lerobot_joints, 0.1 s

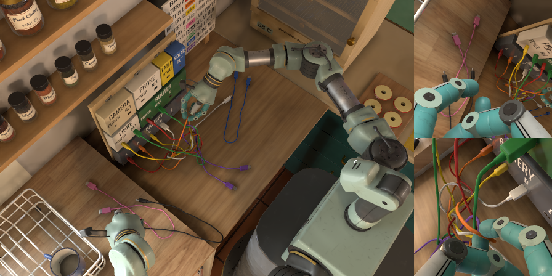R joints 88 33 -94 77 -78 62 -99, 613 -67 130, 11 65 -75, 46 -70 -54, 12, tips 0 28 101, 7 0 143, -7 1 143. L joints 129 77 -108 121 -108 77 0, 486 339 298, 58 -27 -77, 70 -32 64, 20, tips 0 -27 100, 12 -7 146, -11 -7 146. Torso joints 386. Base. Camera 148 435 1333, 27 -36 -89, -77 -64 2
{"right_j1.pos": 87.9, "right_j2.pos": 33.2, "right_j3.pos": -94.0, "right_j4.pos": 76.9, "right_j5.pos": -78.0, "right_j6.pos": 62.0, "right_j7.pos": -99.4, "right_grip.pos": 9, "right_thumb_x.pos": 0.0, "right_thumb_y.pos": 28.4, "right_thumb_z.pos": 100.9, "right_index_x.pos": 6.8, "right_index_y.pos": 0.4, "right_index_z.pos": 143.1, "right_middle_x.pos": -7.4, "right_middle_y.pos": 0.7, "right_middle_z.pos": 143.2, "left_j1.pos": 128.8, "left_j2.pos": 77.5, "left_j3.pos": -107.8, "left_j4.pos": 120.9, "left_j5.pos": -108.1, "left_j6.pos": 76.9, "left_j7.pos": -0.4, "left_grip.pos": 14, "left_thumb_x.pos": 0.0, "left_thumb_y.pos": -27.5, "left_thumb_z.pos": 99.6, "left_index_x.pos": 11.6, "left_index_y.pos": -6.9, "left_index_z.pos": 146.5, "left_middle_x.pos": -11.4, "left_middle_y.pos": -6.6, "left_middle_z.pos": 146.3, "t1.pos": 386.1, "forward.pos": 0.0, "left.pos": 0.0, "turn_left.pos": 0.0}

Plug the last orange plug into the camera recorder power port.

{"right_j1.pos": 88.7, "right_j2.pos": 33.7, "right_j3.pos": -93.9, "right_j4.pos": 77.5, "right_j5.pos": -77.9, "right_j6.pos": 62.7, "right_j7.pos": -99.2, "right_grip.pos": 0, "right_thumb_x.pos": 0.0, "right_thumb_y.pos": 28.3, "right_thumb_z.pos": 102.2, "right_index_x.pos": -2.2, "right_index_y.pos": -1.4, "right_index_z.pos": 138.3, "right_middle_x.pos": 2.1, "right_middle_y.pos": -0.7, "right_middle_z.pos": 138.4, "left_j1.pos": 128.7, "left_j2.pos": 77.5, "left_j3.pos": -107.8, "left_j4.pos": 120.9, "left_j5.pos": -108.1, "left_j6.pos": 76.9, "left_j7.pos": -0.4, "left_grip.pos": 14, "left_thumb_x.pos": 0.0, "left_thumb_y.pos": -27.5, "left_thumb_z.pos": 100.6, "left_index_x.pos": 12.5, "left_index_y.pos": -7.6, "left_index_z.pos": 145.9, "left_middle_x.pos": -11.0, "left_middle_y.pos": -6.6, "left_middle_z.pos": 146.4, "t1.pos": 386.1, "forward.pos": 0.0, "left.pos": 0.0, "turn_left.pos": 0.0}
